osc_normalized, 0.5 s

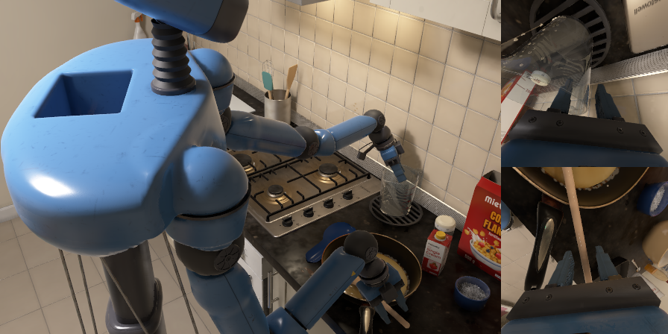R 504 -39 115, 43 -9 -90, 87 31 39, 42. L 716 521 128, 48 -17 -86, 22 97 -8, 43. Base. Camera 108 -810 1066, 6 84 -55, 100 -8 -2

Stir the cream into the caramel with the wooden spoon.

[0.043, -0.010, -0.092, -0.002, 0.004, -0.001, 0.95, -0.240, 0.037, 0.323, 0.002, -0.001, 0.007, -0.49, 0.000, 0.000, 0.000]
